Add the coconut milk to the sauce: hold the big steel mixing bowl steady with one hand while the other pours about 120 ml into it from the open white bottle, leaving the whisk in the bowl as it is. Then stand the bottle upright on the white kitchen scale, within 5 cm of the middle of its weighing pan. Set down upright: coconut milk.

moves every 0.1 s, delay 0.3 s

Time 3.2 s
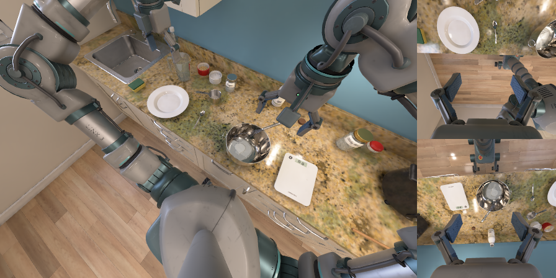C565 R544576298500600500420500560096e593549241 L464579365500600498580499440096e412551312

R500519497e503533516 L500519497e500525506
R500520498e502528512 L501519498e500526506
R500519498e501523507 L500518498e500525506
R500515497e499519504 L499514497e501524505
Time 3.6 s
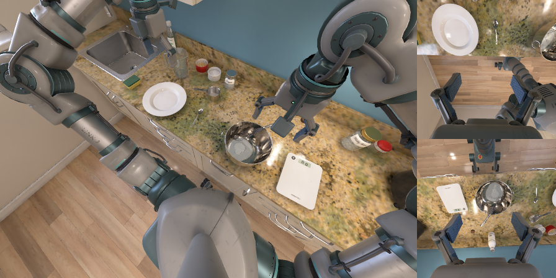C565 R542576295500600500420500560096e595557247 L462579362500600498580499440096e408555312

R499507496e497513503 L499507496e502518504
L500500497501500500500
hold
hold
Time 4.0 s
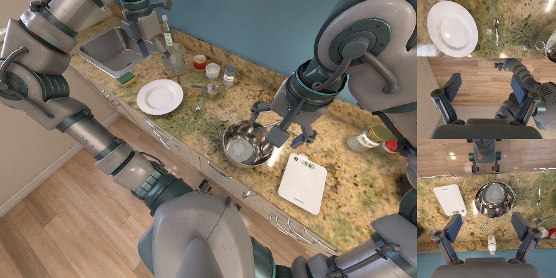C565 R538574291500600499420500560096e592557244 L458577357500600498580499440096e405556309

L500500498
hold
R503501499500501501500 L501499499500500500460
R506503498501503502500e506501495 L502499498500500500460
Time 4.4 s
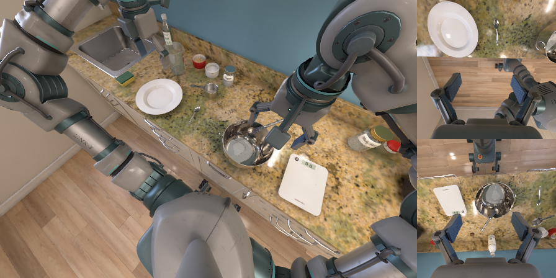C565 R538573291500600500420500560096e592556244 L458576357500600499580500440096e405556309

R512508496502507504500e515504489 L505500496500500500460
R520513496503511507500e526512485 L508501495500501500460
R526518497503513510500e533519483 L512502494500502500460
R528520498504515511500 L515502494500502500478
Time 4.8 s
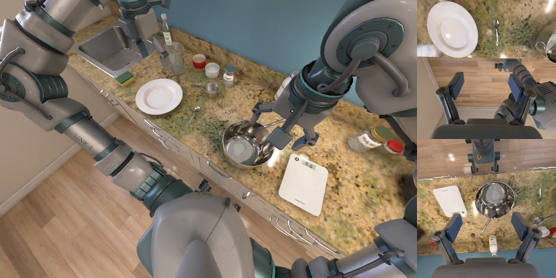C565 R541575290497600501423497564096e595557241 L459577357500600499580499440071e405556309

R528520500504515511500 L518503493499502499500
R527519501504515511500 L519505492499502499500
R526519504504515511500 L521506492500503499500
R526520506503515510500 L521506491500503499500
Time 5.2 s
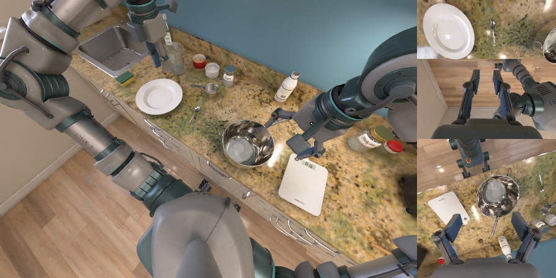C565 R552584290483598508440483578096e609566232 L465578355500600498578499438028e407554310

R526520507503515510500 L522506491500503499500
R526519508504516510500 L522506491499503499500
R525519510504516511500e516522480 L522506492499503499500
R524518512504515511500e513520482 L521506492500503499500
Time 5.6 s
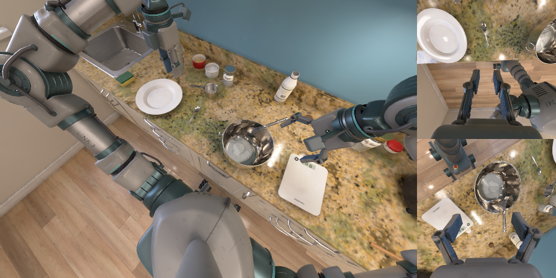C565 R563594293471594519463471588096e620577223 L474582352501600498576498435028e410552311

R523518514504515510500 L521507491
R523518516504515510500 L521507491499502499500e512502512
R522517518504515510500 L521507492499503499500e512504515
R521517519504515511500 L521508493499503499500e512503513
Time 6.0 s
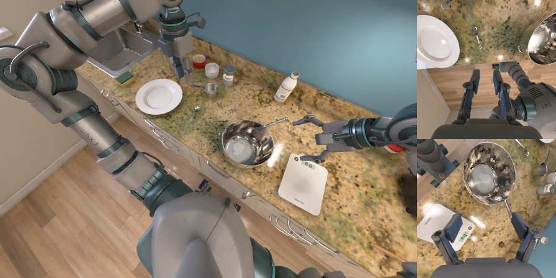C565 R573602299462587532490462592096e626586215 L483585349501600497573497432028e415550312

R519516520504516511500 L521508492500503499500e513502513
R519516521504516510500 L521508491500503499500e513503513
R518515523504515510500 L520508491500503499500e514502512
R517514524505515510500 L520509491499503499500e514504513
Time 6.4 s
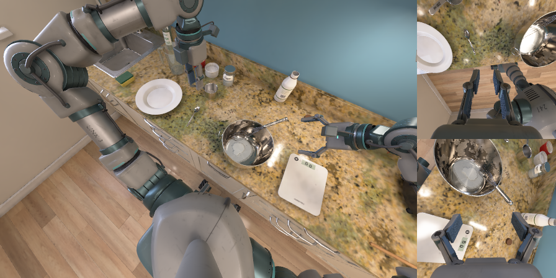C565 R583611309458577547521458588096e628594211 L494590346502600496570496428028e419551317

R516514525505516510500 L520509492499503499500e514506515
R514514525504516511500 L520509492499503499500e515507516
R513512527504516511500 L519510492499503499500e515505513
R512512528504516510500 L519511492500502499500e515504512
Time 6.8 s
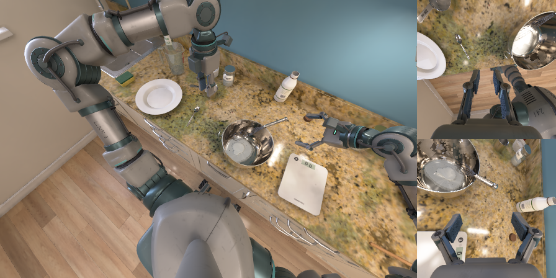C565 R591618320459568561547458578096e630600210 L502594342502600495566495425028e424553322

R512512528504515510500 L519511492500502499500e515506513
R511511528505515510500 L518511492499503499500e516506512
R509511529505516510500 L518512493499503499500e516507511
R508510530504516511500 L517513493499503499500e516509513
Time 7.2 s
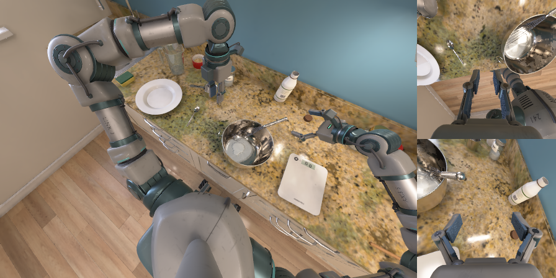C565 R597625332464558573569464562096e630604213 L511599339503600494563494423028e430555327

R507510531504515511500 L516514493499503499500e515509513
R507509532504516510500 L516515493500503499500e515508512
R506509531504516510500 L514517494500503499500e514511513
R505509531505516510500 L512517494499503499500e512512512
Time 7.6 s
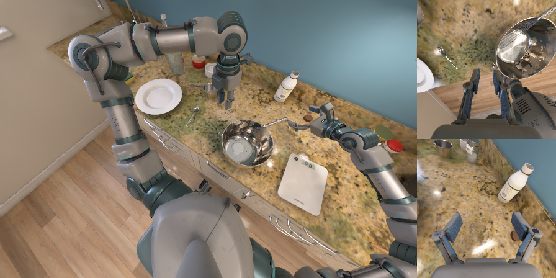C565 R600629344473550582585472545096e629607219 L518605337503600493560492421028e436558332

R504509532505516510500 L510517495499502499500e510509509
R503508533504516511500 L508516495500502499500
R502507532504516511500 L505513496500502499500
R501508530504516510500 L502510497
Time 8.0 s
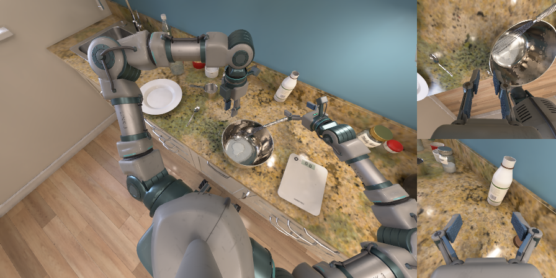C565 R603634357486541590596484523096e626608229 L523613334504600492557491418028e441562336

R501506525504513508500 L501508498500501499500
R500504517503509505500 L500505499
R499501508502506503500 L499501499
R498498502 L499499498
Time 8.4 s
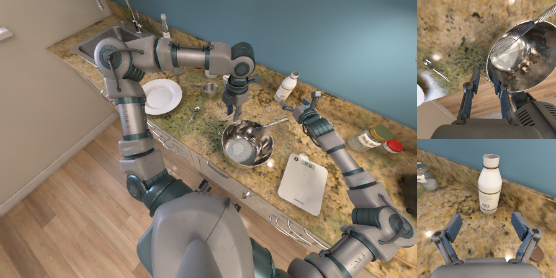C565 R605639370499536593600498502096e621619240 L525618333505600492555491417028e442563337

hold
R500498499
hold
hold
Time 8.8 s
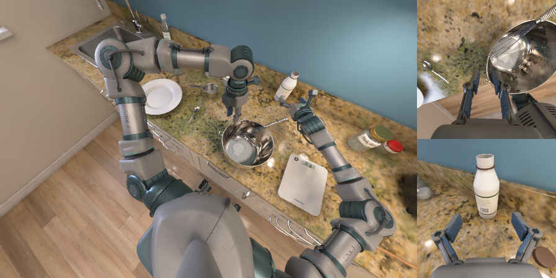C565 R605639373503534594600501496096e619622242 L525619333505600492555491417028e442563337

hold
R499497498 L500497498
R499496498
R499497498 L500498498
R499498498
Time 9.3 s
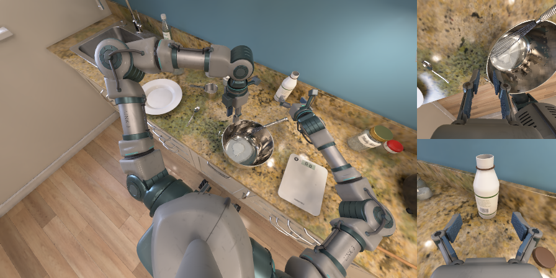C565 R604639373503534594600500496096e619622242 L525619333505600492555491417028e442563337

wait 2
R500499502 L500501498
R501501508 L501505499
R501504518 L502513499
R501507527 L503520499
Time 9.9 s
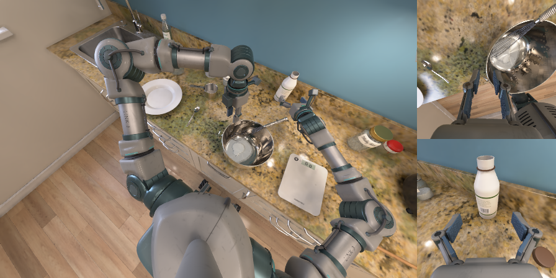C565 R604639373503534594600500496096e619622243 L525619333505600492555491417028e442563337

R501509533 L502524498
R501510534500500500500 L502524498
R500507528e472492531 L501519498
R500504519e477493524 L501512498e505509506
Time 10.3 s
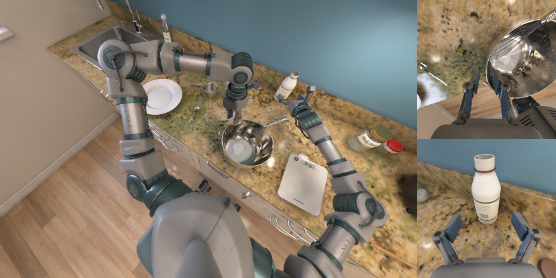C565 R605643384503534594600501497096e612621253 L526627333505600492555491417028e444565339

R500501510e484498515 L500507497
R500500504 L500504497
L500500498500500500500
R499499498
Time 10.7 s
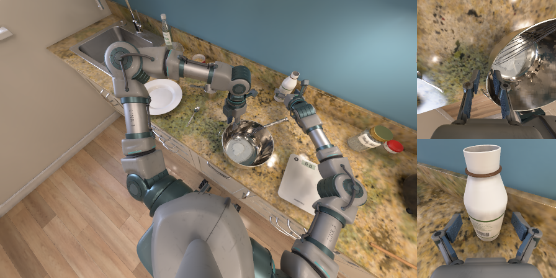C565 R606646394503534594600500497096e604619262 L527634332505600492555491417028e445568340

hold
hold
hold
hold
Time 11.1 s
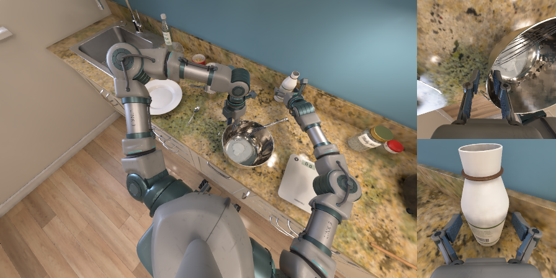C565 R606646395503534594600500497096e602619263 L527635332505600492555491417028e445568341

R499498496
R499498495
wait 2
R498499496500500500465 L501499498500500500482
hold
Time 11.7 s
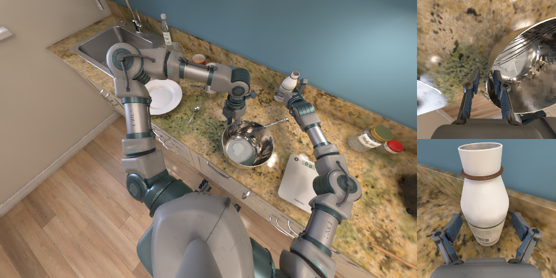C565 R606646395503534594600500497096e603619263 L527634332505600492555491417028e445568340

R499498497
hold
L500498498
hold
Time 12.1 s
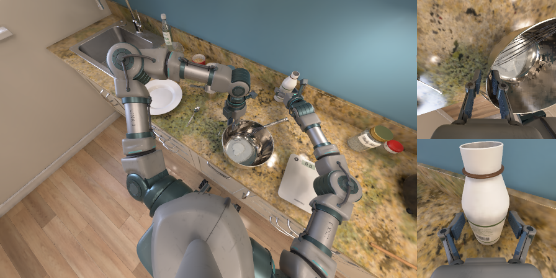C565 R606646394503534594600500497064e603619263 L527635332505600492555490417010e445568341

hold
hold
R499493496 L500499498500500500497
R499487493
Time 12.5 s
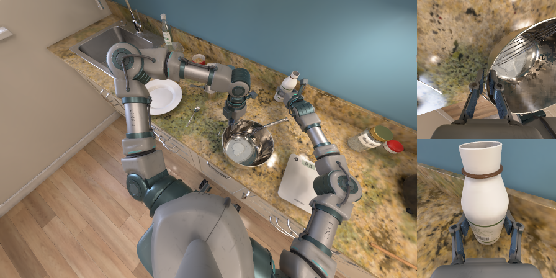C565 R606646394503535594600500497063e603619263 L527635332505600492555490417010e445568340

R501473485500499500500
R502463475500497500500 L500498498
R503460464501495500500
R503464456500493499500
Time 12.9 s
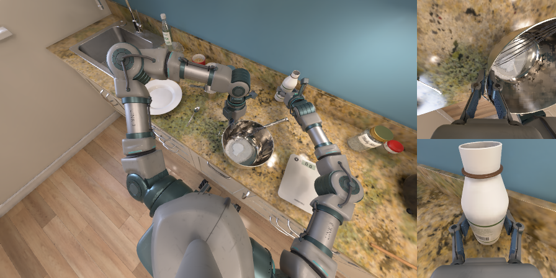C565 R606643393503535594600500497063e605616260 L527635332505600491555490417005e445568340

R503468451499493498500
R501470450499492496500e524481460
R498474448498492492500
R497476447496492489500
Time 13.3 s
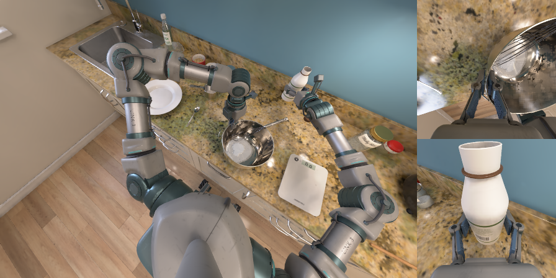C565 R608627376496535593600499505063e618609244 L527635332505600491555490417005e445568340

R495480447495492488500
R492481448495492488500
R489483447494492487500
R487485447494492487500e505486464
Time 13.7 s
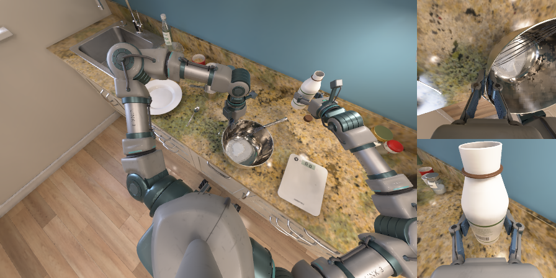C565 R607617354491541591598485517063e626601225 L527635332505600492555490417005e445568341

R485487447494492488500
R482489448493492488500
R478491449492492488500
R474494451492493489500
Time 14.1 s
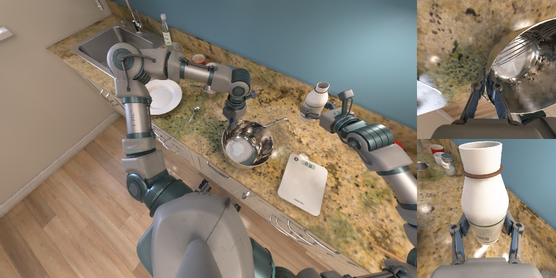C565 R603612335490549587592471527063e628595208 L527635332505600492555490417005e445568341

R470497454492493489500e497489481
R466501457492493488500e496487486
R461507463492494488500e496487496
R460513471492495489500e495486508
